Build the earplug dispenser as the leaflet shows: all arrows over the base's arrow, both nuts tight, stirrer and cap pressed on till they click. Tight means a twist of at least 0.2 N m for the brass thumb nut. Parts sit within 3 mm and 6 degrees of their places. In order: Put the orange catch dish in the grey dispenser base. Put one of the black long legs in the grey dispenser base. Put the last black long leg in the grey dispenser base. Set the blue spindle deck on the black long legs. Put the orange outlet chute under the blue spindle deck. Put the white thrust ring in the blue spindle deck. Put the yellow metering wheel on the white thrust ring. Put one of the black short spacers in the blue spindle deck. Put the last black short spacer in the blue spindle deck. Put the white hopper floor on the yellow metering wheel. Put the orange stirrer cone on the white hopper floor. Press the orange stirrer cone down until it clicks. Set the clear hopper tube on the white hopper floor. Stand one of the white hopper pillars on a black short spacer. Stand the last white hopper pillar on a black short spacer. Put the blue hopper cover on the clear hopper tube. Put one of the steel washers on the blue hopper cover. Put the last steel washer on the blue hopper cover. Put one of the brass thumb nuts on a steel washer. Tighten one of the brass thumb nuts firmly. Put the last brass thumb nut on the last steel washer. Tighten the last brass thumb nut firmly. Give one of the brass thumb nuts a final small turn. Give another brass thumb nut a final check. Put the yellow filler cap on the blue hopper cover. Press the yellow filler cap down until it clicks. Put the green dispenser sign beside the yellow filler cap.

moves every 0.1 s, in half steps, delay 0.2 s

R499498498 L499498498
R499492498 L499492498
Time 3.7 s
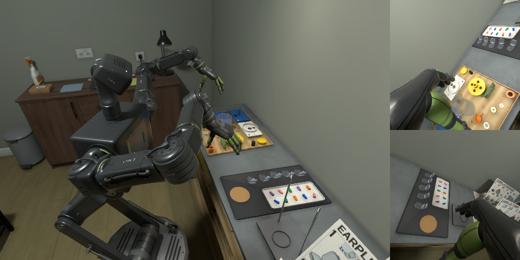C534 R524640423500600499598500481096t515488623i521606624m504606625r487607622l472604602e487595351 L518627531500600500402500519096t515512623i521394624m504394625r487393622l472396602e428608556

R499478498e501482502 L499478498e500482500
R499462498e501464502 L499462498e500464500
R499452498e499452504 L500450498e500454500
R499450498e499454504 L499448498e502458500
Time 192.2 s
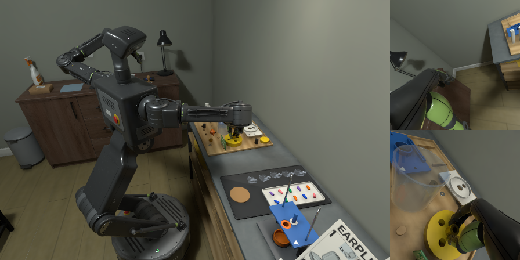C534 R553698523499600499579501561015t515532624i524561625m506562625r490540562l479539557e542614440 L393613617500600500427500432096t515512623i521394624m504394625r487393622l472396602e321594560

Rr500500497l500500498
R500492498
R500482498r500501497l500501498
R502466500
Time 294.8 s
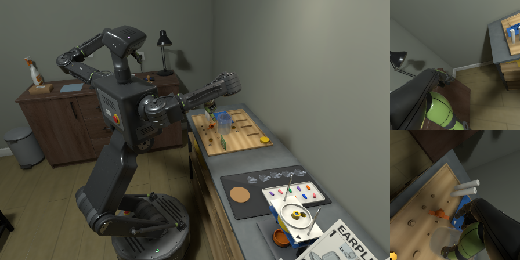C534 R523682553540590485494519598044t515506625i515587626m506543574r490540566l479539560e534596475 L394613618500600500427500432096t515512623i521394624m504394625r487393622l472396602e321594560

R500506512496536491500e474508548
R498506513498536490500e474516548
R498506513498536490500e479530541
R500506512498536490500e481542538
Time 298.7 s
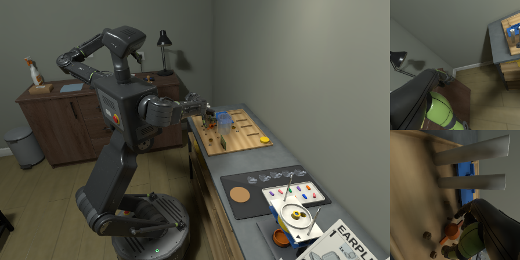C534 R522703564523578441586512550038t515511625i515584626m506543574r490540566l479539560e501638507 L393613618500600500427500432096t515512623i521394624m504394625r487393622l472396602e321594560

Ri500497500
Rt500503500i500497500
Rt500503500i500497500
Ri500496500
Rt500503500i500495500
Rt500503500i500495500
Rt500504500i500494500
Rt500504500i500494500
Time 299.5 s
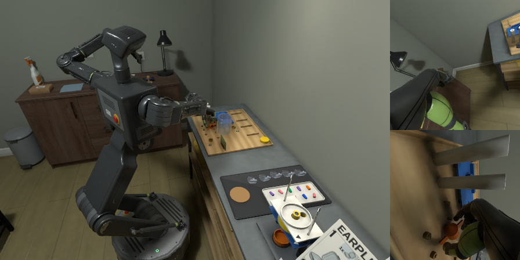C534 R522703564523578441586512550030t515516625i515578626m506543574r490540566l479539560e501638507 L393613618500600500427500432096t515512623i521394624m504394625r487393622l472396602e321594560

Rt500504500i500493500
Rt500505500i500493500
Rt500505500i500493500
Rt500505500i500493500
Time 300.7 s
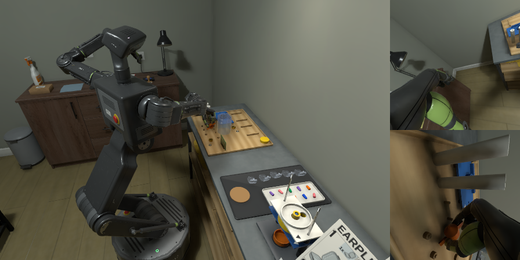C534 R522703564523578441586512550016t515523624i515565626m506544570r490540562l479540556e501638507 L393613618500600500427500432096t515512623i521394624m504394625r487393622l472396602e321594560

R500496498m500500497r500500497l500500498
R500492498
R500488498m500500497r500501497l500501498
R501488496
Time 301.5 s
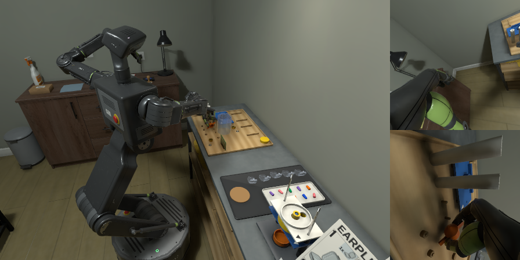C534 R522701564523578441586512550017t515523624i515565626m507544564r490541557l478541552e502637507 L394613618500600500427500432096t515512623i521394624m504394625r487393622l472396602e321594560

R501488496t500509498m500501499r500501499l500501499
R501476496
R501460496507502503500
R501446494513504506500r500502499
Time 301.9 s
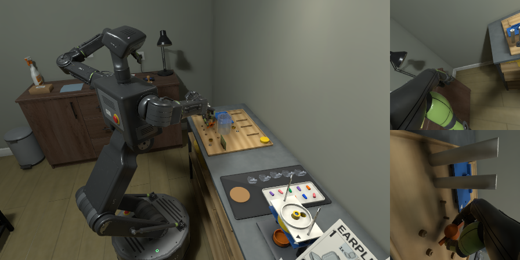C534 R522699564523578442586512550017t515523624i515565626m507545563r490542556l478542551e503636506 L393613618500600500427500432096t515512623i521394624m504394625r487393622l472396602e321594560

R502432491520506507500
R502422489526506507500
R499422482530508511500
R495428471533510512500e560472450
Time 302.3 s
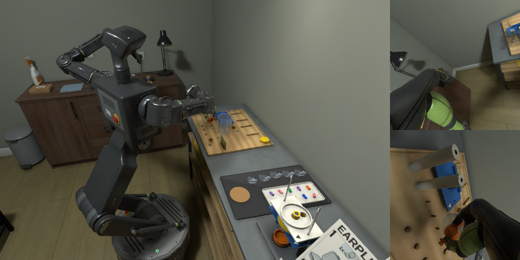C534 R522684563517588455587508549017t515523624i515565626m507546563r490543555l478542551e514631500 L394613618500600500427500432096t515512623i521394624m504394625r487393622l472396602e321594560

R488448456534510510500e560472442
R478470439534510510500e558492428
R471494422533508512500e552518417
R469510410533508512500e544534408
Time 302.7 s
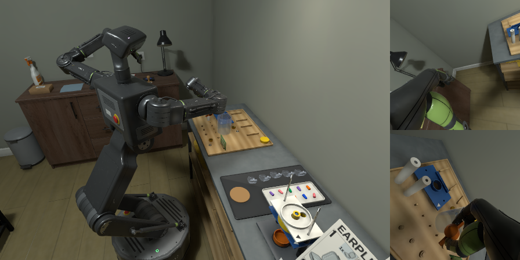C534 R519675556508597476589503545017t515523624i515565626m507546563r490543555l478542551e527627487 L393613618500600500427500432096t515512623i521394624m504394625r487393622l472396602e321594560

R469522408533510512500e537540404
R473524411533510512500
R492526424533508512500
R515524438533508512500
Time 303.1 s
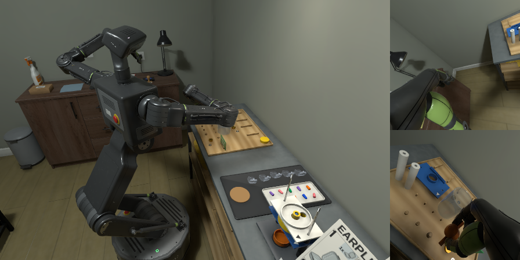C534 R512678538499600501592500539017t515523624i515565626m507546563r490543555l478542551e535635466 L393613617500600500427500432096t515512623i521394624m504394625r487393622l472396602e321594560

R541522456533510512500
R564520472535510512500
R584520482535508512500
R596520490534508510500
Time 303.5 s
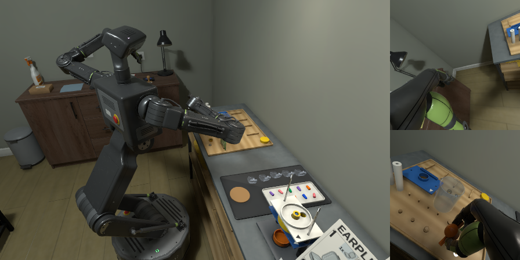C534 R521684529491595530595499532017t515523624i515565626m507546563r490543555l478542551e538639441 L393613617500600500427500432096t515512623i521394624m504394625r487393622l472396602e321594560

R601520494534508510500
R599522496534508510500
R591528497532508510500
R579536498530506509500
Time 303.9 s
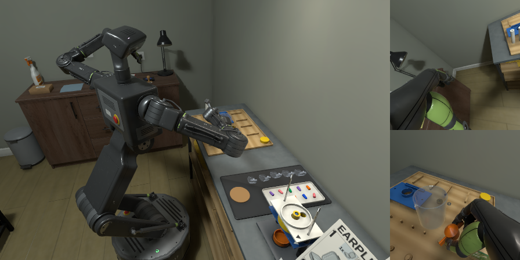C534 R542688529486584553597499526017t515523624i515565626m507546563r490543555l478542551e535638422 L393613617500600500427500432096t515512623i521394624m504394625r487393622l472396602e321594560

R558544497521504506500
R538548497513504504500
R516542501507502503500
R506532501
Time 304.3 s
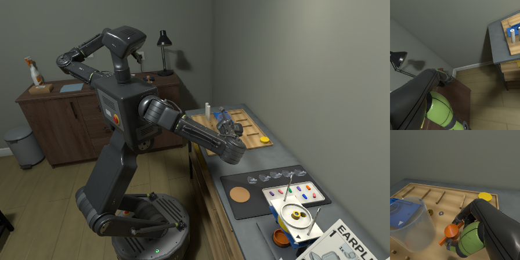C534 R552696529484576564597500524017t515523624i515565626m507546563r490543555l478542551e532642418 L393612617500600500427500432096t515512623i521394624m504394625r487393622l472396602e321594560

R502516500
hold
hold
hold
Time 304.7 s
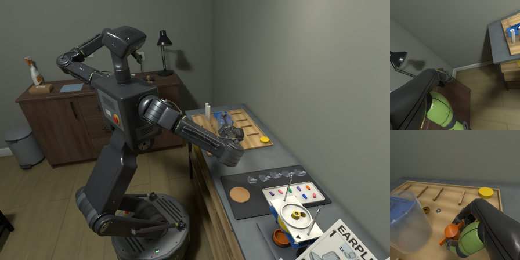C534 R553700529484575564597501523017t515523624i515565626m507546563r490543555l478542551e531644418 L393613617500600500427500432096t515512623i521394624m504394625r487393622l472396602e321594560

R500504500
R500508500
R500510500
R502510500
R502510498
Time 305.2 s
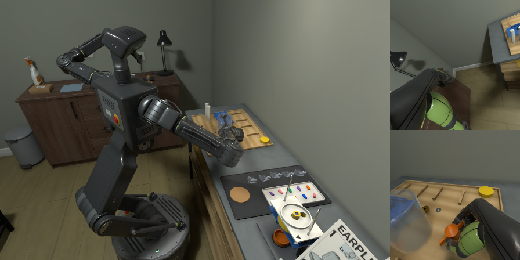C534 R553702529484575564597501523017t515523624i515565626m507546563r490543555l478542551e531645419 L393613617500600500427500432096t515512623i521394624m504394625r487393622l472396602e321594560

R500508498
R500506498
R500506498
R500506500
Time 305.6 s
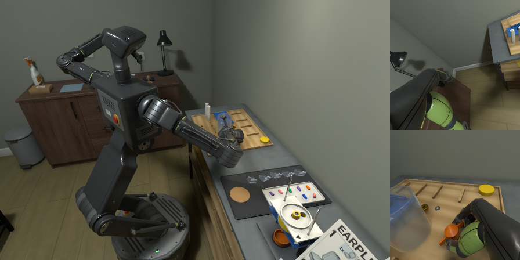C534 R553704529484575564597501523017t515523624i515565626m507546563r490543555l478542551e531646419 L393613617500600500427500432096t515512623i521394624m504394625r487393622l472396602e321594560

R500504500
hold
hold
hold
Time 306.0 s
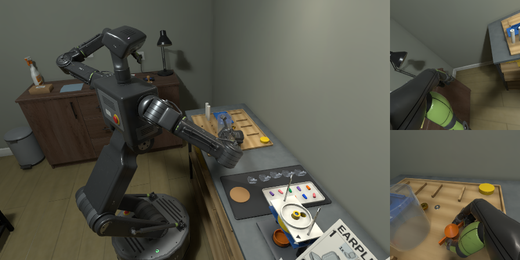C534 R553705529484575564597501523017t515523624i515565625m507546563r490543555l478542551e530647419 L393613617500600500427500432096t515512623i521394624m504394625r487393622l472396602e321594560

hold
R500502500
hold
hold
Rt500507499i501493498
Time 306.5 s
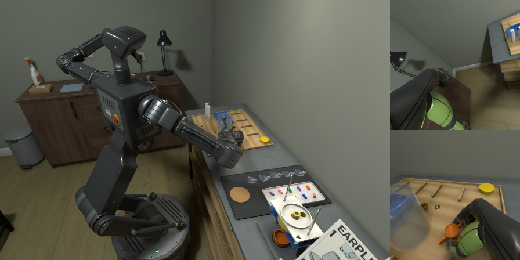C534 R553705529484575565597501523017t515523624i515565626m507546563r490543555l478542551e530647419 L393613617500600500427500432096t515512623i521394624m504394625r487393622l472396602e321594560

Rt500502500i500498500
Rt500499500i500501500
Rt500497500i500503500
Rt500495500i500505500
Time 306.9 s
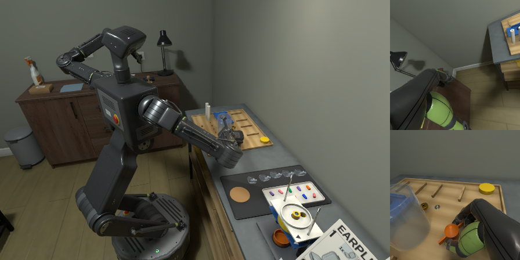C534 R553705529484575565597501523019t515522624i515566626m507546563r490543555l478542551e530647419 L393613617500600500427500432096t515512623i521394624m504394625r487393622l472396602e321594560

Rt499490500i500513500m500499505r500498504l500498503
Rt499490500i500514500m500499506l500499503
Rt499491499i500513499r500498507l501498506
Ri500508499m500500506l500499503
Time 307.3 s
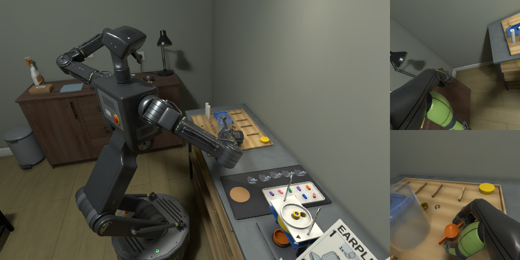C534 R553705529484575564597501523033t516513624i515578626m507544567r490541559l478541553e530647419 L393613617500600500427500432096t515512623i521394624m504394625r487393622l472396602e321594560

Rt499496500m500499505r500500503l501498504
Rt499504500i500499500m500499505r500499504l501499504
Rt500510500i501492500m500499501r500500502l501500502
Rt500514499i501489500m500500497r500500498l501501498
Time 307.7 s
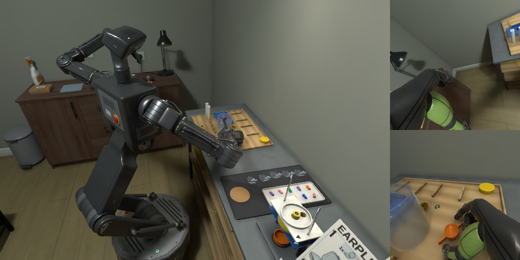C534 R553705529484575564597501523038t516510624i515583625m507544573r490541563l479539558e530647419 L393613617500600500427500432096t515512623i521394624m504394625r487393622l472396602e321594560

Rm500500497r500500497
Rt500508500i500493500m500500497r500500497
Rt499494501i499504501m500500504r500500502l500499502
Rt499491502i499505501r500501503l500499504
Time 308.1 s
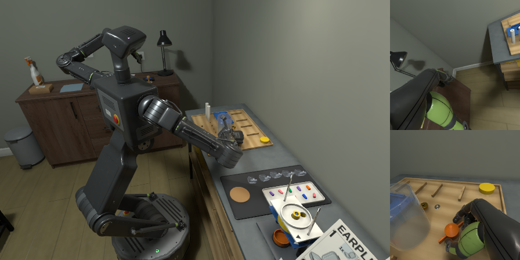C534 R553705529484575564597501523019t516524623i516572625m507543570r490541562l479540556e530647419 L393613617500600500427500432096t515512623i521394624m504394625r487393622l472396602e321594560

R501490496t498489501e506488497
R501478494t498492500i499503500r500500502
R503460493498498498500t499498500
R502454491491492496500t500502500
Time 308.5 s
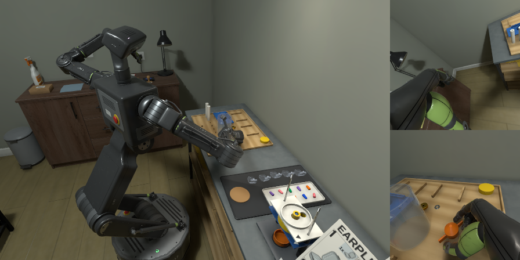C534 R553702528484575564597501523033t514513625i515577626m507544575r490541565l479539560e531645419 L393613617500600500427500432096t515512623i521394624m504394625r487393622l472396602e321594560

R501460496484486491500
R501472504478480490500i500499500
R499480508473478489500
R499482508473476487500t500501500
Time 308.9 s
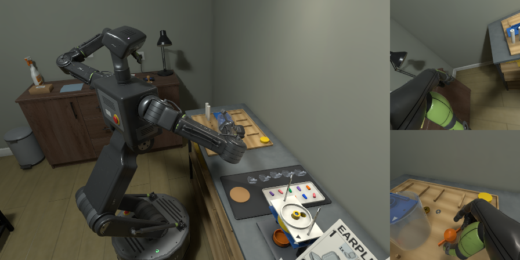C534 R553695528483584552594498535030t515515625i515578626m507544575r490541566l479539560e534638419 L393612617500600500427500432096t515512623i521394624m504394625r487393622l472396602e321594560

R499482506473476487500
R499480506473478489500e516468530
R497482507475478488500e514472532
R497484507477480488500e512476530
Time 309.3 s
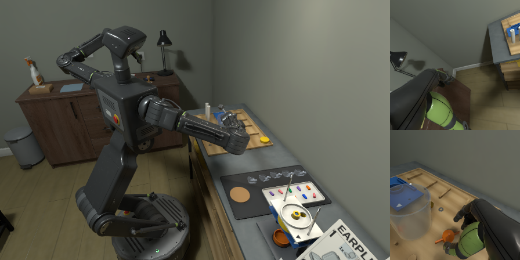C534 R553693529483593534587498549029t515516625i515577626m507544575r490541566l479539560e538632425 L393613617500600500427500432096t515512623i521394624m504394625r487393622l472396602e321594560

R499488504480484491500
R501488504486488492500
R500494500493494495500
R500496500498498498500
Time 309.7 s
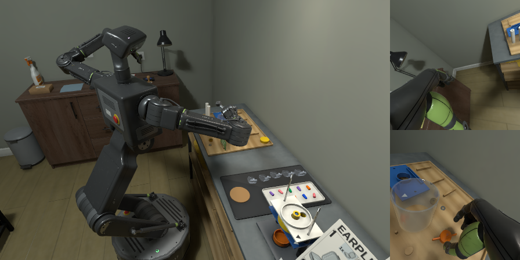C534 R553690529487598518580500559029t515516625i515577626m507544575r490541566l479539560e540628430 L393613617500600500427500432096t515512623i521394624m504394625r487393622l472396602e321594560

hold
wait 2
Rt500497500i501505501m499500504
Rt500489501i503510501m498504521
Rt500480500i506521500m498527543
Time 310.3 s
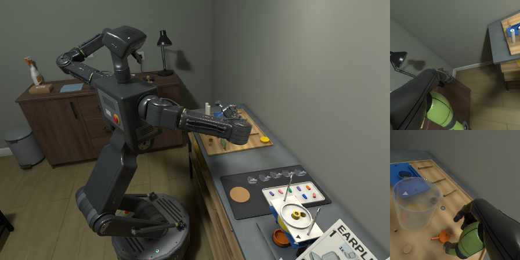C534 R553690530488598517580500560030t515516625i515578626m506543575r490541566l479539560e540627430 L393613617500600500427500432096t515512623i521394624m504394625r487393622l472396602e321594560

Rt501478499i507523498m499552545
Rm501553530
Rt500490498i504508499m501535509
Rt500495499m501517500
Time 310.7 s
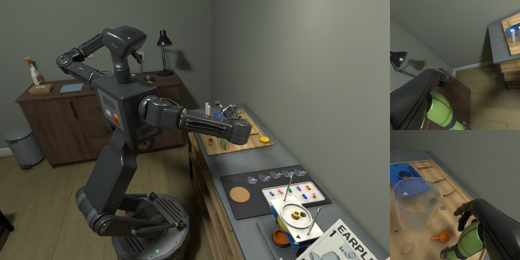C534 R553690530488598517580500560079t515495625i521601625m505577623r490541566l479539560e540627430 L393613617500600500427500432096t515512623i521394624m504394625r487393622l472396602e321594560

Ri501501500m501509499
hold
Rt500505501i500495500m500494500
R500498498500496498500t500516501i500488501m500488500
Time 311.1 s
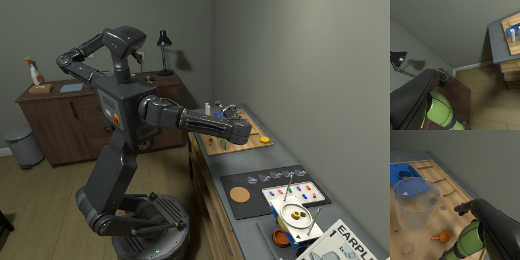C534 R553690530488598517580500560096t515488623i524604625m506604625r490541566l479539560e540627430 L393613617500600500427500432096t515512623i521394624m504394625r487393622l472396602e321594560

R500498498498490498500i500487501m500488500
R500500500497484496500t500512500i500488500m500488500
R500500500495480493500t500511500i500489500m500488500
R500498500494474491500t499512500i500490500m500488500
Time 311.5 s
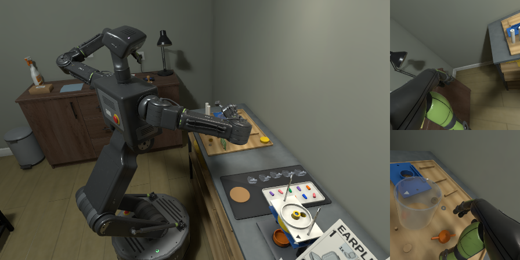C534 R553690530488598515576499565072t516504624i524591626m506592625r490541566l479539560e540627430 L393613617500600500427500432096t515512623i521394624m504394625r487393622l472396602e321594560

R498498500494470491500t500506500i500490500m500490500
R498498500492468491500t500504500i500496500m500495500
R498500500492466491500t500503500i500496500m500496500
R498500500492466491500t500501500m500499500
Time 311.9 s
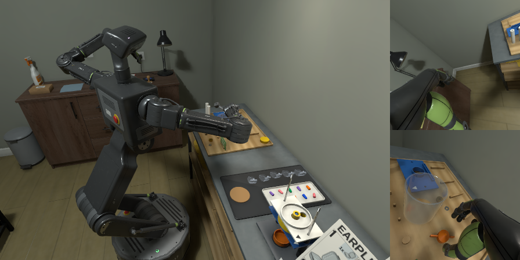C534 R553690530492599509562498578051t515513624i524580626m506580625r490541566l479539560e540625431 L393613617500600500427500432096t515512623i521394624m504394625r487393622l472396602e321594560

R498500498492470491500t500506499i500496499m500496499r500500498l500501498
R498504500495474493500t500501500i500498500m500499500r500499500l500500499
R500508500497480494500i500501500
R500514498497488496500i500501500m500501500l500500501
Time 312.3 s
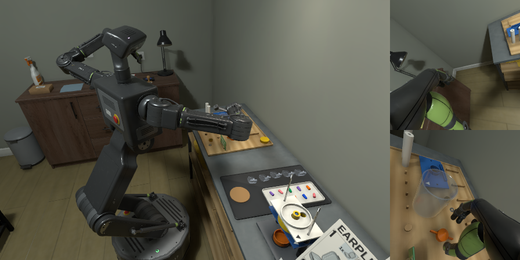C534 R552691530497600501542500591044t515517624i524576625m506576625r490541565l479539559e541624432 L393613617500600500427500432096t515512623i521394624m504394625r487393622l472396602e321594560

R500516498500492498500i500501500m500501500
R500512500500496498500
hold
hold
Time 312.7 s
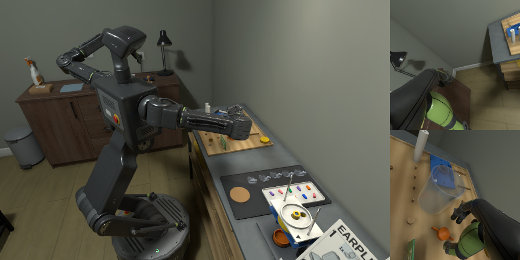C534 R553694530500600500533500594046t515516624i524577625m506577625r490540566l479539560e541625433 L393613617500600500427500432096t515512623i521394624m504394625r487393622l472396602e321594560

hold
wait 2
R501498496
hold
hold
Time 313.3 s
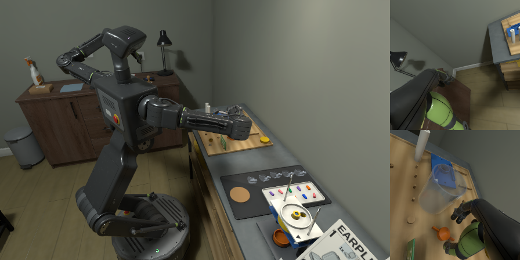C534 R553694530500600499534501594046t515516624i524577625m506577625r490540566l479539560e541625433 L393613617500600500427500432096t515512623i521394624m504394625r487393622l472396602e321594560

hold
R500512498e501498504
R500526500500498502500
R500538500
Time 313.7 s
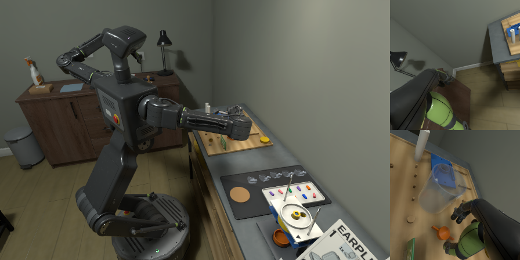C534 R553695530500600499534501594046t515516624i524577625m506577625r490540566l479539560e541625434 L393613617500600500427500432096t515512623i521394624m504394625r487393622l472396602e321594560

R500542498
R499536496
R502524498
R500512498
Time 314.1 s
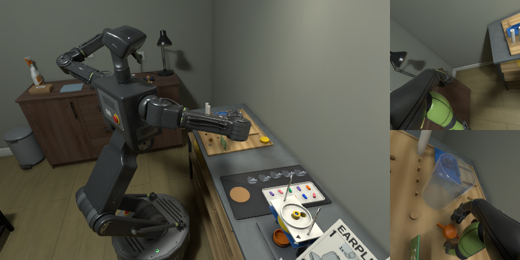C534 R553704530499600499533501594046t515516624i524577625m506577625r490540566l479539560e540628435 L394613617500600500427500432096t515512623i521394624m504394625r487393622l472396602e321594560

hold
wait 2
Rt500505500i500495500m500495500
hold
Rt500505500i500495500m500495500
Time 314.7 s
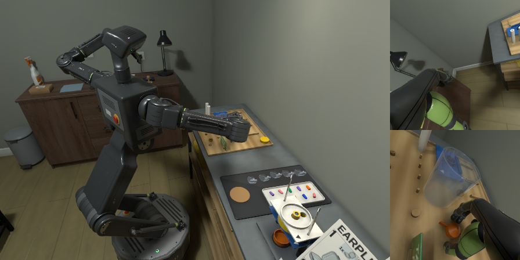C534 R552705530499600499533501595046t515516624i524577625m506577625r490540566l479539560e540629436 L393613617500600500427500432096t515512623i521394624m504394625r487393622l472396602e321594560

Rt500505500i500495500m500495500
Rt500504500i500495500m500495500
Rt500504500i500495500m500495500
Rt500504500i500494500m500495500
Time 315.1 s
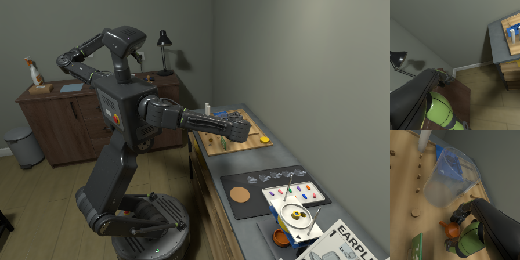C534 R552705530499600499533501595033t515522625i524571626m506570625r490540566l479539560e540629436 L393613617500600500427500432096t515512623i521394624m504394625r487393622l472396602e321594560

Rt500505500i500494500m500495500
Rt500501500i500499500m500499500
Rt500507498i499498499m500498499l500500499
Rt501513497i499496498m500496498r500500497l500500497
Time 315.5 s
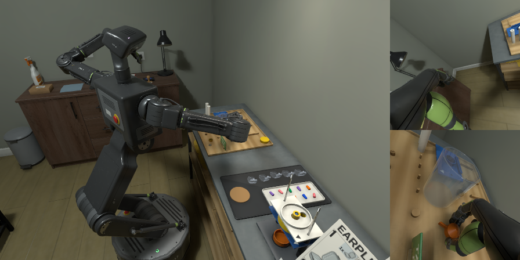C534 R552705530499600499533501595027t515524625i524566626m506566626r490540566l479539560e540629436 L393613617500600500427500432096t515512623i521394624m504394625r487393622l472396602e321594560

Rt501516496i499493498m500494497l501500497
Rm500493497r500500497
Ri499492498m500493497r500500497l501501498
Rr500500497l501500498
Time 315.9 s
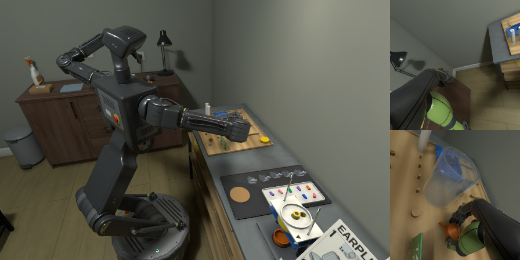C534 R553705530499600499533501594025t515526624i524566625m506566625r490540563l479539557e540629436 L394613617500600500427500432096t515512623i521394624m504394625r487393622l472396602e321594560

Rl500500498
Rt501515496r500500497l500500498
R500496500
R500490500r500501498l500501498
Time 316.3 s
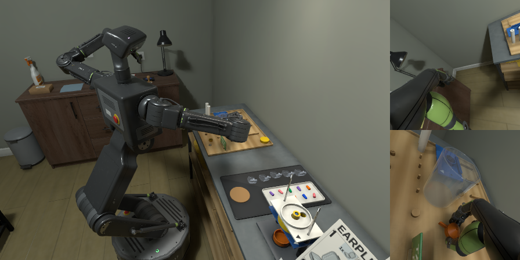C534 R552705530499600499533501594025t515526624i524566625m506566625r491539560l479540554e540629436 L393613617500600500427500432096t515512623i521394624m504394625r487393622l472396602e321594560

R500484498
R502484498
R500486498r499501499l500501498
hold
